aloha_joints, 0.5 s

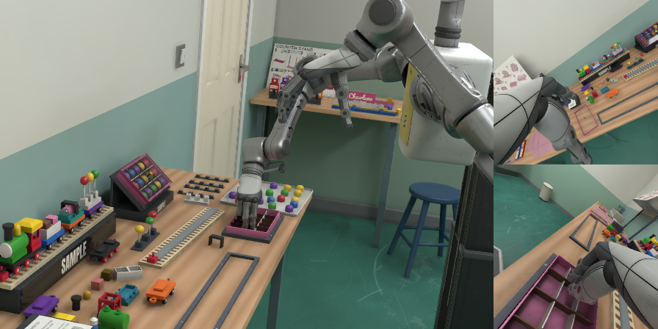R joints 63 48 -101 106 83 -16 -24, 519 -81 29, -1 9 -100, 5 99 9, 0, tips 17 42 134, 26 56 135, 6 55 135, -11 46 60. L joints -27 77 71 133 96 -96 26, 350 541 506, 0 0 -100, -100 0 0, 104, tips 9 10 133, 25 -112 135, 6 -113 135, -11 -113 131. Torso joints 835. Base. Camera 324 1904 802, 11 -95 -28, -99 -13 8
[-0.480, 1.336, 1.231, 2.321, 1.668, -1.674, 0.457, 1.00, 0.009, 0.010, 0.133, 0.025, -0.112, 0.135, 0.006, -0.113, 0.135, -0.011, -0.113, 0.131, 1.106, 0.844, -1.757, 1.846, 1.442, -0.281, -0.413, 0.00, 0.017, 0.042, 0.134, 0.026, 0.056, 0.135, 0.006, 0.055, 0.135, -0.011, 0.046, 0.060, 0.835, 0.000, 0.000, 0.000]

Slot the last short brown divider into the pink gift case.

[-0.480, 1.336, 1.231, 2.321, 1.668, -1.674, 0.457, 1.00, 0.009, 0.010, 0.133, 0.025, -0.112, 0.135, 0.006, -0.113, 0.135, -0.011, -0.113, 0.131, 1.099, 0.836, -1.758, 1.834, 1.443, -0.278, -0.420, 0.00, 0.014, 0.055, 0.130, 0.024, 0.049, 0.133, 0.006, 0.050, 0.132, -0.011, 0.046, 0.060, 0.835, 0.000, 0.000, 0.000]
